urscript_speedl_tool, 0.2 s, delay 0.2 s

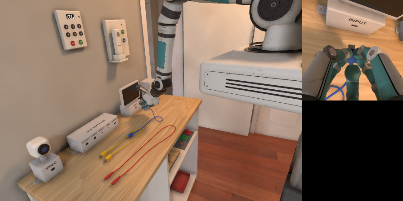R -74 445 960, -44 73 53, 89 26 38, 18, tips 0 -14 147, 14 -4 147, 7 14 151, 13 -17 94, -15 -8 149. Base. Camera 512, -3 39 92, 100 9 0

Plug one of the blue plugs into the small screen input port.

speedl(in_tool([0.012, -0.029, 0.074, 0.01, 0.04, 0.02]), a=5)
rq_move(250)
set_thumb([0.000, 0.000, 0.000])
set_index([0.000, 0.000, 0.000])
set_middle([0.000, 0.000, 0.000])
set_ring([0.000, 0.000, 0.000])
set_little([0.000, 0.000, 0.000])
set_base([0.000, 0.000, 0.00])
